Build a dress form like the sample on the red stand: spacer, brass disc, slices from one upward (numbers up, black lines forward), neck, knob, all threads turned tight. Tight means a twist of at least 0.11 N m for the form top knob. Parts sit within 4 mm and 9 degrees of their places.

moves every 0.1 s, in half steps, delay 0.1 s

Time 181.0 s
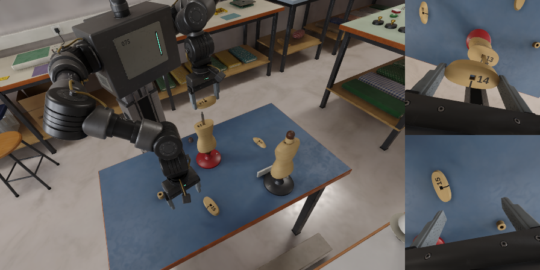C545 R465676345500600500417500444098e414572347 L488626414500600501412500452089e521534465

L483520479498510500500
L492512492
hold
L500500500
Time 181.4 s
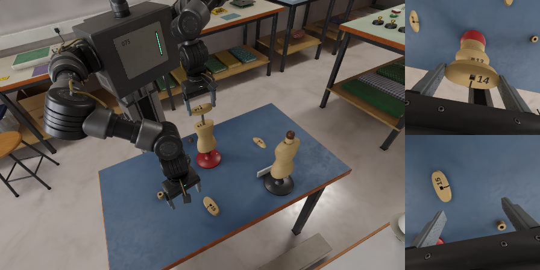C545 R465676345500600500417500444098e414572347 L484629410500600500409500458089e516536459

hold
hold
L500508500
L500514502
L498518502
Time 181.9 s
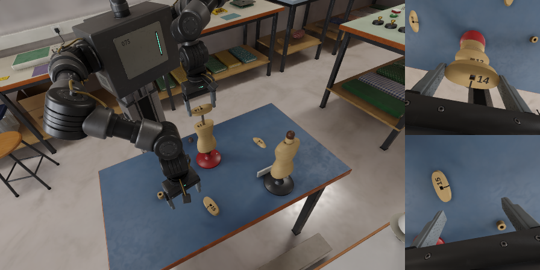C545 R465676345500600500417500444098e414572347 L484630410500600500409500458089e517537459

L500516502
L500518500
L500520500
L500522500
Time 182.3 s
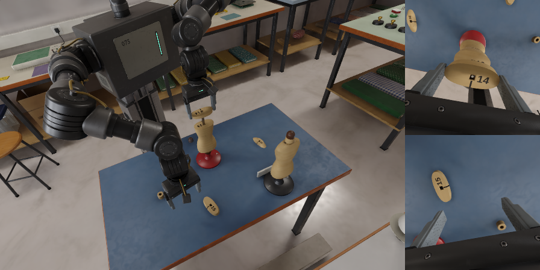C545 R465676345500600500417500444098e414572347 L484633411500600500409500458089e517539457

L500526502
L500532500
L500540500
L500540500
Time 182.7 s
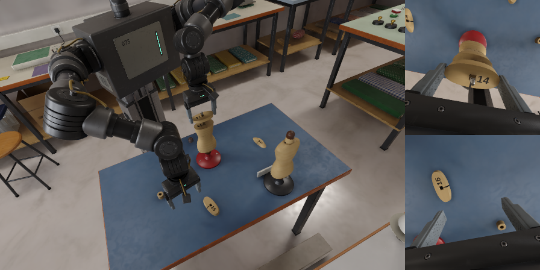C545 R465676345500600500417500444098e413572347 L484639411500600500409500458089e518543456

L500536500
L500526500
L500516502500500500515
hold
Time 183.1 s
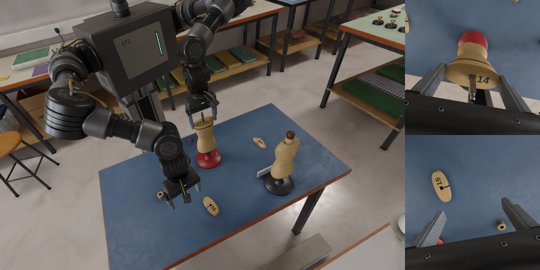C545 R465676345500600500417500444098e413572347 L484646410500600500409500458089e519548454

L500502500
L500500500
hold
hold
R504502502500490500504 L500488502
